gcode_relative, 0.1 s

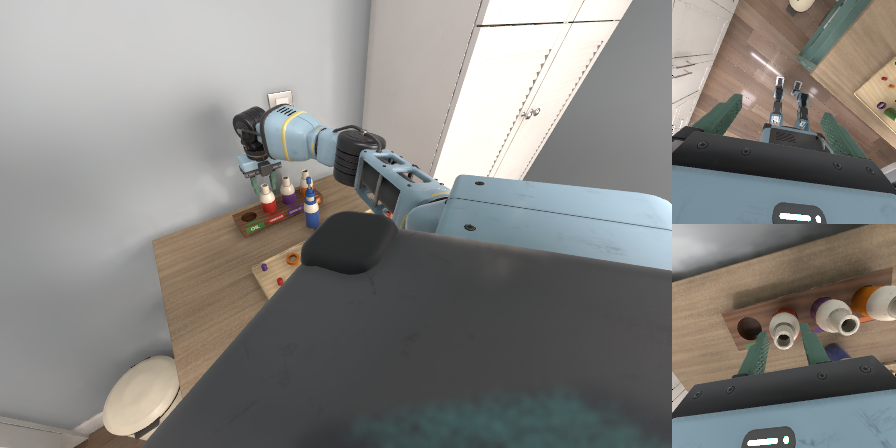R 604 -510 1007, 12 -7 -99, -41 -91 1, 44. L 341 132 1274, 0 0 -100, 0 -100 0, 110. Base. Head -60 42. Camera 90 -73 1422, 37 -64 -67, -87 -50 0

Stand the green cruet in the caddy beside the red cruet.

T1 G91 G1 X-2.5 Y0.3 Z7.6
